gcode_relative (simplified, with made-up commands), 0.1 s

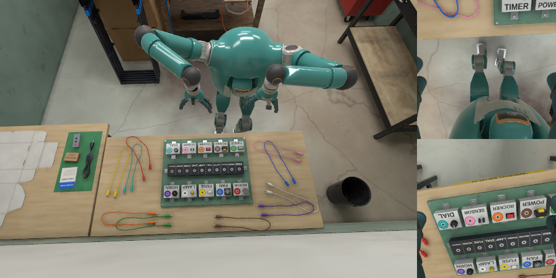R 362 -243 1093, 1 0 -100, 0 100 0, 126, tips 0 -75 146, 12 74 147, -12 74 147. L 359 73 1127, 1 0 -100, 0 -100 0, 126, tips 0 75 145, 12 -74 147, -12 -74 147. Base. Camera 872 -138 1951, -38 -3 -93, -7 100 -1

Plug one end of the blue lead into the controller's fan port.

M100 (base) 22.9 1.4 1.6
